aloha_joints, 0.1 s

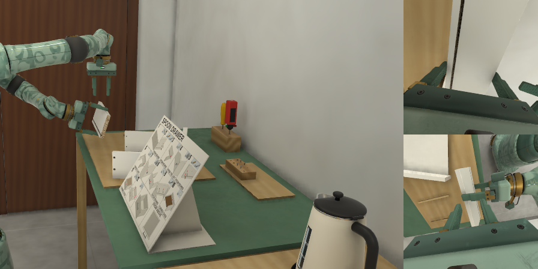R joints 105 -1 -95 55 135 -111 15, 555 17 260, -1 0 -100, -97 23 1, 42. L joints 59 24 -88 105 3 -80 21, 555 19 137, 93 -22 -30, 29 -7 95, 100. Torso joints 342. Base. Camera -136 -1708 644, 55 79 -28, 83 -56 7
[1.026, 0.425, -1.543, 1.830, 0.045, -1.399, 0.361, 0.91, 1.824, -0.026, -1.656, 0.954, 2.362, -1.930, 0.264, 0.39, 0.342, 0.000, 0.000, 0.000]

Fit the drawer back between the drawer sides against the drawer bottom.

[0.990, 0.361, -1.577, 1.794, -0.162, -1.459, 0.467, 0.81, 1.825, -0.023, -1.655, 0.960, 2.359, -1.927, 0.266, 0.39, 0.342, 0.000, 0.000, 0.000]
